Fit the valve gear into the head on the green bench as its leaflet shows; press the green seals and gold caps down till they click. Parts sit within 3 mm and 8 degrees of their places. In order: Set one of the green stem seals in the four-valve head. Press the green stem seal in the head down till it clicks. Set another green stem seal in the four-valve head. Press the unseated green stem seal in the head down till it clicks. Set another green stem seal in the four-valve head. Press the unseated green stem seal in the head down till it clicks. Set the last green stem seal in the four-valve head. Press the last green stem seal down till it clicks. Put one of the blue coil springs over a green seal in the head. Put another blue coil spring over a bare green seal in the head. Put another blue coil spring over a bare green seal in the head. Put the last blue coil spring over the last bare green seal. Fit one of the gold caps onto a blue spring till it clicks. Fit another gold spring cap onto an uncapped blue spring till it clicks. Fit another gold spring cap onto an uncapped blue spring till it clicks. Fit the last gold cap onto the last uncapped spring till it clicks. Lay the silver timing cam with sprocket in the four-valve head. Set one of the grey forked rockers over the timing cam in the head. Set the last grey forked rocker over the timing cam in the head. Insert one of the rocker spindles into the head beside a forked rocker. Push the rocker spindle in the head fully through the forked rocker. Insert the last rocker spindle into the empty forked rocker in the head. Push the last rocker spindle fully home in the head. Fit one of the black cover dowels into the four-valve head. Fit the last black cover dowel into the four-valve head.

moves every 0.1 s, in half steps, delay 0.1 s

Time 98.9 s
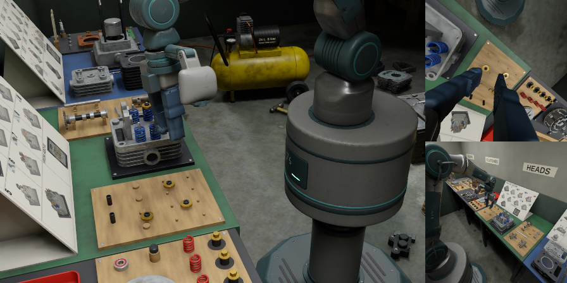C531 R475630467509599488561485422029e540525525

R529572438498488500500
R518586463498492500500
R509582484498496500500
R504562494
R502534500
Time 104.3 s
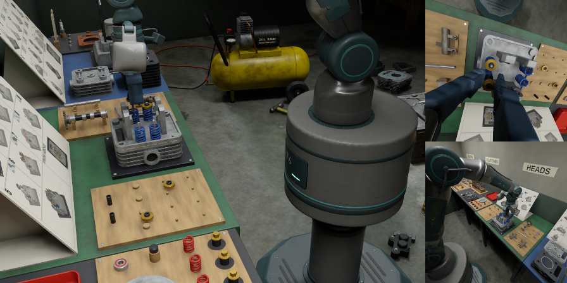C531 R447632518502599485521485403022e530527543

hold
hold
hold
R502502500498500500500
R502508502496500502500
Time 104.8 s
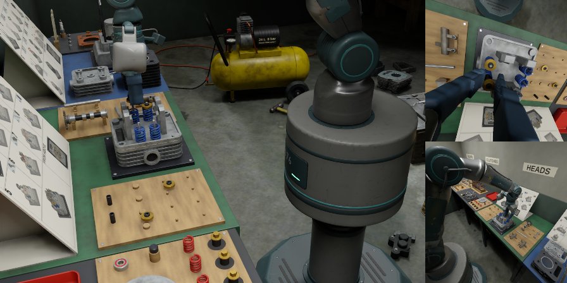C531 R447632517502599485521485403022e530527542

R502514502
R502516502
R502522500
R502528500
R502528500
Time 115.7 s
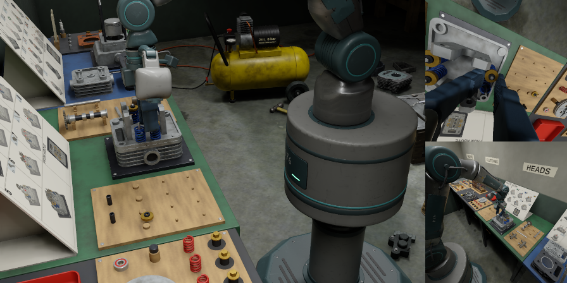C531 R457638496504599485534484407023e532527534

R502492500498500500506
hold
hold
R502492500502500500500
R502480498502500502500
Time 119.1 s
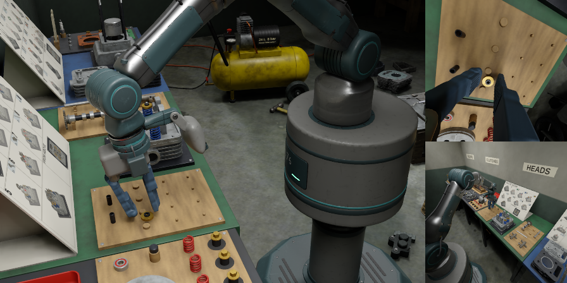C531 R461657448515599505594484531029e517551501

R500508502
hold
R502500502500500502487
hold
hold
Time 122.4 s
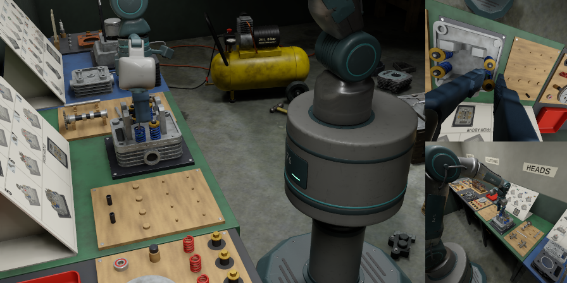C531 R454632494503599484521484404023e533527534

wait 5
R502498500
hold
hold
R502504502498500502500
R500510502498500504500
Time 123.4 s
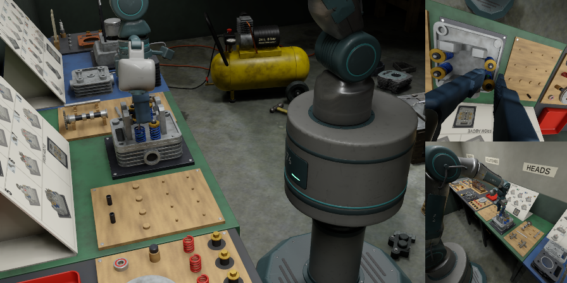C531 R454632494503599485521485403023e533527534

R500514502
R502516502
R502522500
R502528500
R502530500
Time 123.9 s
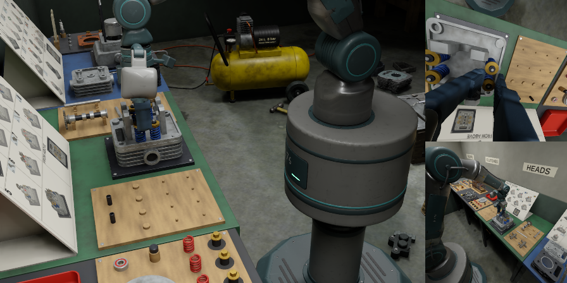C531 R454638495501599484521484404023e531527534

R502532500
R502532500
R502530500
R502520500
R502510500
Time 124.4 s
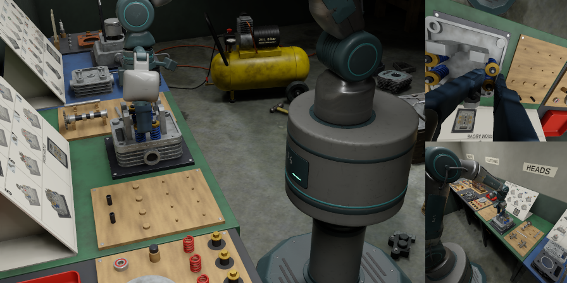C531 R454638495499599485522485404023e531527534

R502500500
R502494500
hold
R502494500
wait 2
R502494500498500502510
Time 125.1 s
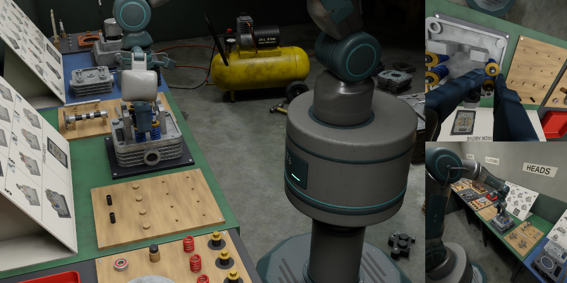C531 R454638495501599485521485404023e531528534

R502494500498500502506
hold
hold
R502492500
R502482498502502500500
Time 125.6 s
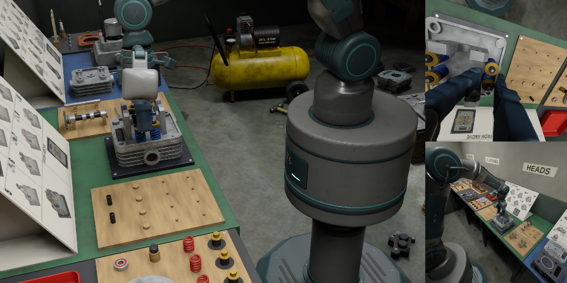C531 R454638494501599484522484404029e532527534

R500462500
R496438508502500500500
R476434529506498500500
R449450553512498503503
R430478572518498503503
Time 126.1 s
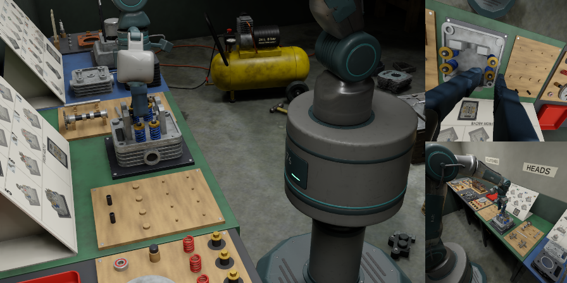C531 R452626497500599487521487403029e534526535

R423498582522496503500
R423508586524496503500
R423510586526496505500
R421510586528496508500
R421512586528496508500
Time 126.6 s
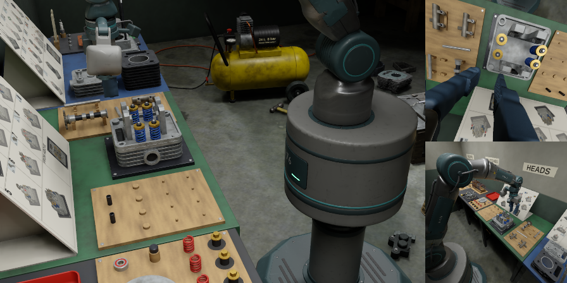C531 R431625517497600505524506403032e522533537

R425524580526496505500
R434544572522498505500
R449568555518498505500
R470584534512498505500
R485582515508498504500
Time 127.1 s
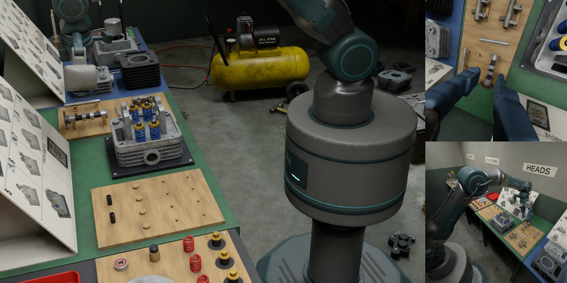C531 R412635536493597525526526407032e507544538

R496562506
R500534500
R502512498
hold
hold
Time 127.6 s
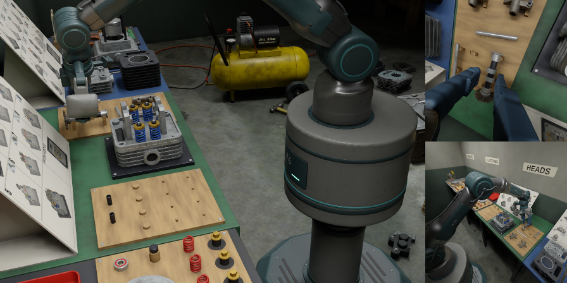C531 R410649538491595528526530408032e502549537

R502498500
R502504502
R502516506
R499526510
R499530510
R501526510500500498500
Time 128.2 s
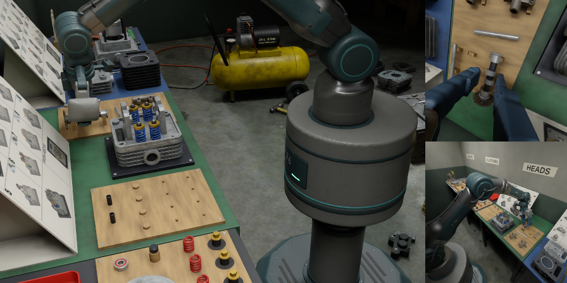C531 R410652540491596528527530408032e501550537

R502516508
R500506506
hold
hold
R502498500500500502481
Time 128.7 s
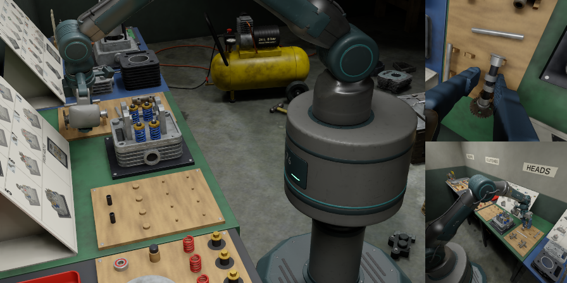C531 R409657541492596528527529408032e499552538

hold
hold
hold
hold
hold
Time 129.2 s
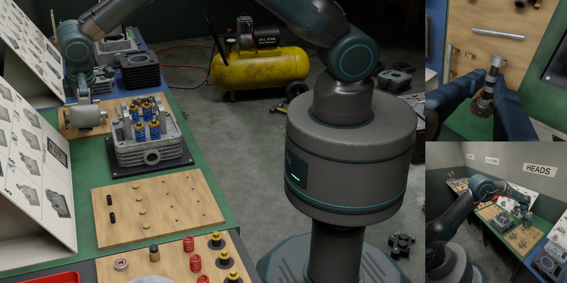C531 R409657542491596528527529408021e500552538

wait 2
R504476496
R508452492
R523428481
R540420468498500500490
R557424453494500498500
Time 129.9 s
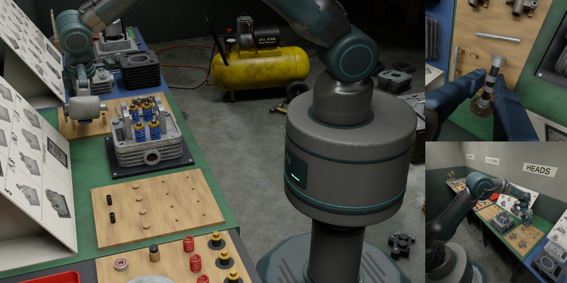C531 R411649540491596528527529408021e503548538

R567436444492500498500
R573444440492500498500
R573446440492500498500
R573446440492500498500
R573448440492500496500
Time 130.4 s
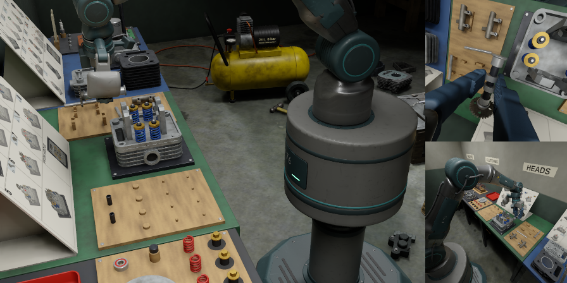C531 R428633526492597522527523407021e519534535

R576448438492500496500
R573456440492502498500
R567482446
R557512455496500498500
R534532472
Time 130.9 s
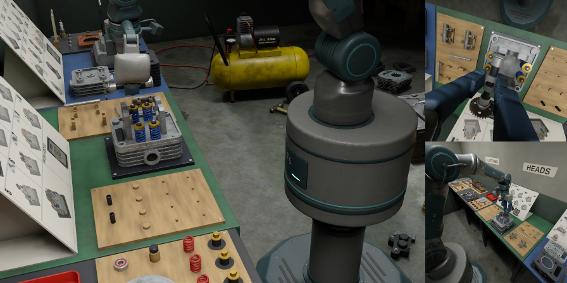C531 R447623511494598516527517405021e534526534

R515530491
R504518500
hold
hold
hold
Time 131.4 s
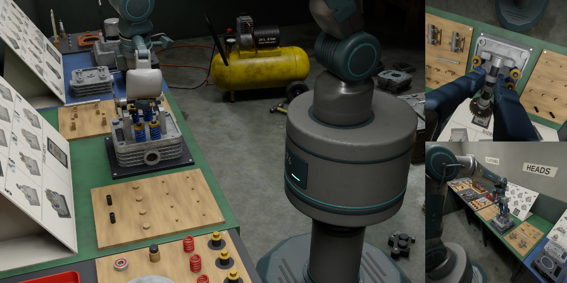C531 R452629507496599515528516405021e535526532

R500504502500498502500
R500514502
R502520504500498502500
R502522504500498502500
R502526502
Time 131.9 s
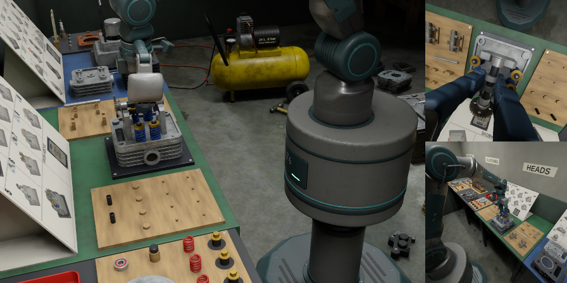C531 R452632508495599515529516406021e534526532

R502530502500498502500
R502530500
R502526500
R500518500
R502512502
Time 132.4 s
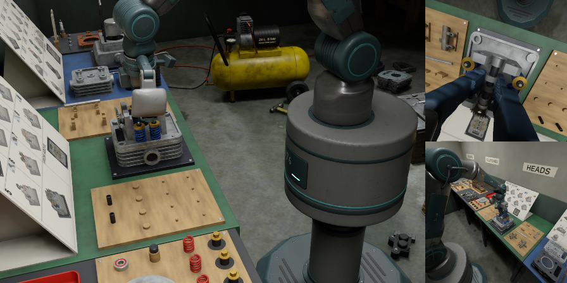C531 R452641508494599515530516406021e531528531

R502506502
hold
hold
R502500500500500500510
R502500500500500500505
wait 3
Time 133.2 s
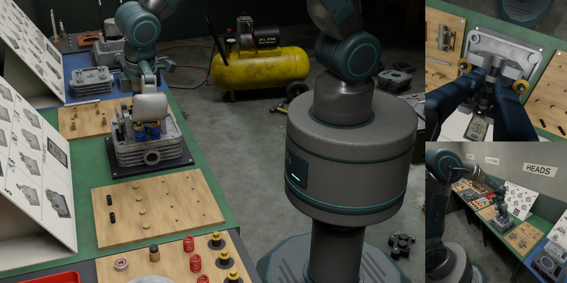C531 R452643508493599515530516406021e531528531

hold
hold
hold
hold
R502496500500500502500
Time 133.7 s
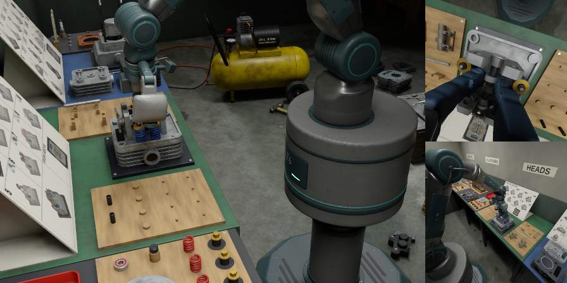C531 R452643508493599515530516406026e530529531

R502496498
R502498498500500502500
R502496498502500502500
R502476498
R504452496
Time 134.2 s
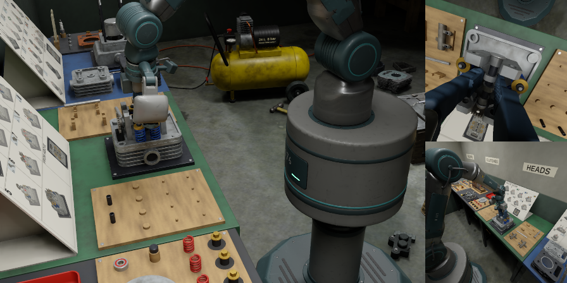C531 R452642507492598516529517406026e531528530

R504426500
R505416510498494500527
R504430538494468498500
R506458566490442493500
R506490574489430489500
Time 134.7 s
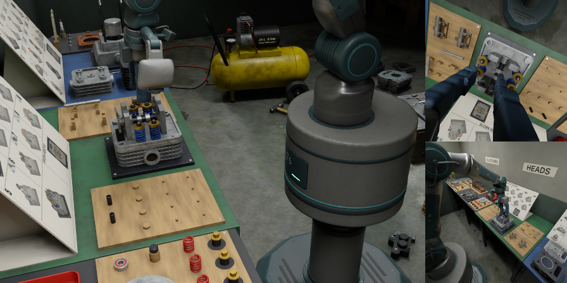C531 R452625512490599512544515411049e539524535

R506512568491426489500
R507522562493424488500
R509522561495424488500
R509522563497424486500
R509524563499424486500
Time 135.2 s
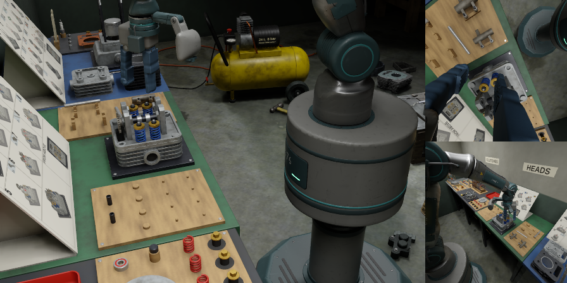C531 R454629530498600499591501459053e540522544

R509532563501424486500
R509544561503428486500
R509562551503440488500
R506572538502454492500
R505562522502474496500
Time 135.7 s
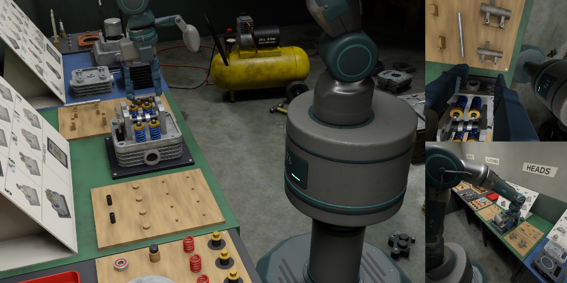C531 R455642545510599502597489520053e530526548

R504542508
R502520500502500500500
hold
hold
hold
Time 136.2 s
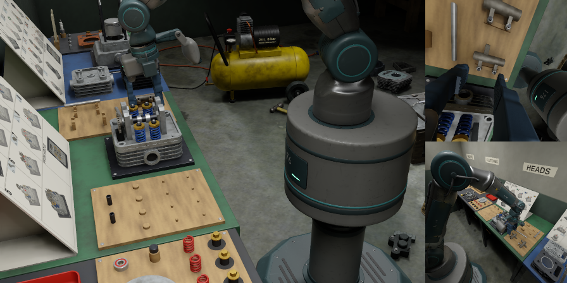C531 R455650547512599504595488527053e525530548

hold
hold
R502496498
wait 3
R502510500
R504520500
R506526500498498500500
R506526500
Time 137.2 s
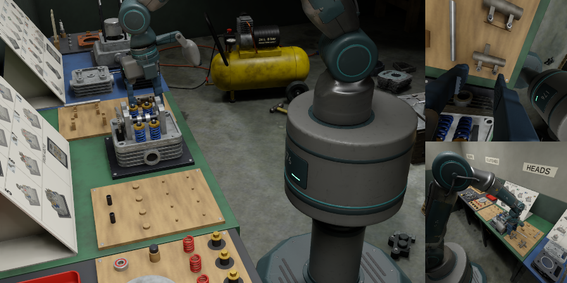C531 R455652547512599504596488527053e524530548

R502520500
R500510500
R500504500
hold
R502498498
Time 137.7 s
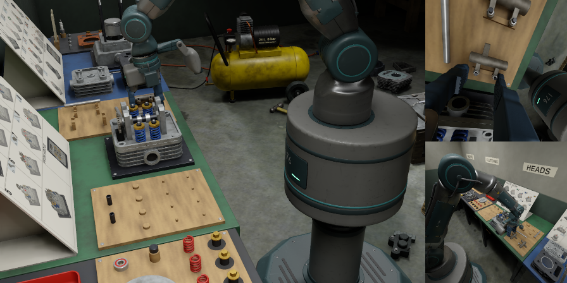C531 R455657547512599504595488528053e521532548

R502496498500500500483
hold
R502498500
hold
hold
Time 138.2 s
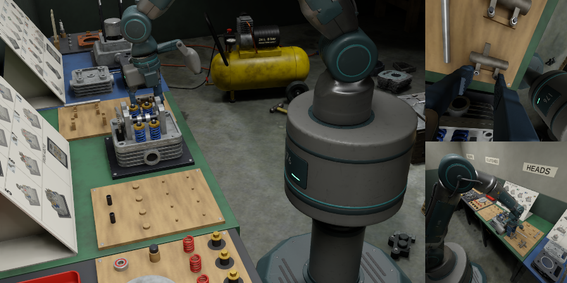C531 R455657547512599503595488528044e521532548

hold
R502476500500500500490
R502450498
R502422494
R503406490
R505398480
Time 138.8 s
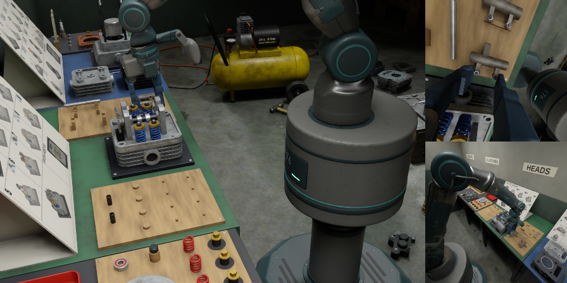C531 R455648546512599503595488528043e526529548

R506400466
R507420442
R508446420
R509472402
R510488396
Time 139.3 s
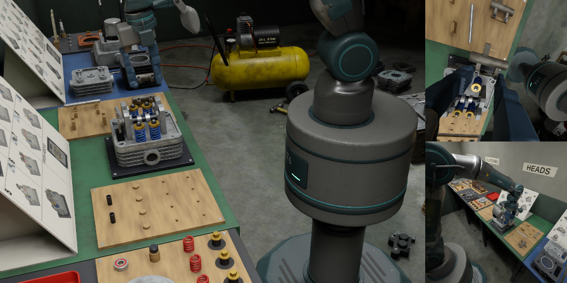C531 R457626535512599504595488528043e536524545

R512494394
R512496396498500502500
R512498400
R509498410
R508504436
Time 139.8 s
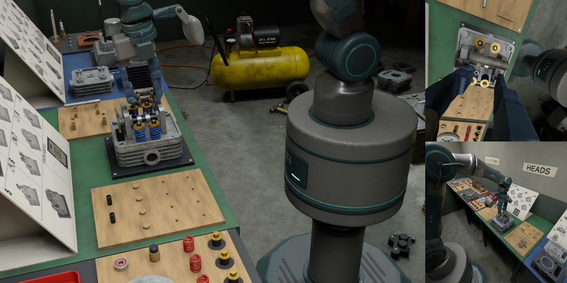C531 R460625507511599504595488528043e536525535

R504510464
R503506486
hold
hold
hold
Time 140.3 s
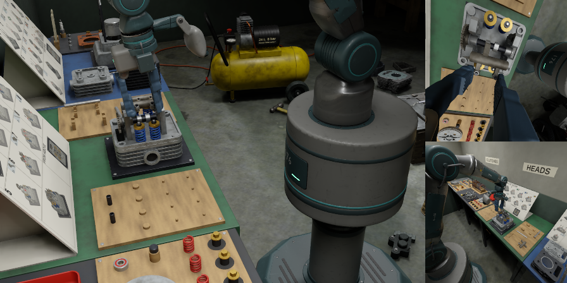C531 R461627497511599503595488528043e534526532

hold
hold
R502498502
R502498504
hold
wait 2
